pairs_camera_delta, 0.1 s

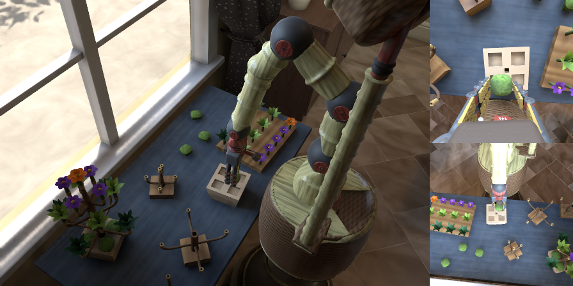R 76 130 1525, -2 65 76, 41 -69 60, 53. Base. Camera 1390, 3 -66 -75

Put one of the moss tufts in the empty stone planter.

position x=+3 y=+21 z=-2 rotation rx=-0.6 ry=+0.2 rz=+0.1 grip=-3 | base forward=+0 left=+0 turn_left=+0.0
